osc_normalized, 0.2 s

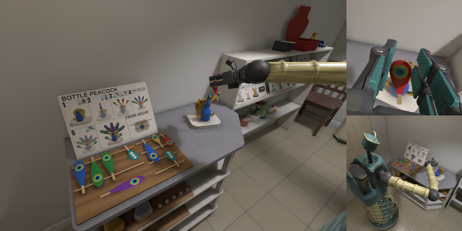R 789 -399 1096, 89 -1 -46, -2 -100 -2, 34. Base. Camera 204 158 1376, 74 -40 -54, -45 -89 4

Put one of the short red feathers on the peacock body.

[0.195, -0.294, 0.090, 0.187, -0.151, -0.134, 0.55, 0.000, 0.000, 0.000]
